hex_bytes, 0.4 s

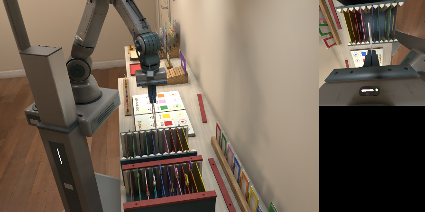R -55 564 978, 0 100 0, -99 0 -12, 1. Base. Camera 847, -3 52 85, 100 5 0

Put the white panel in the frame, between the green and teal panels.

AC0AD089F7FB8107FDFFA800800800
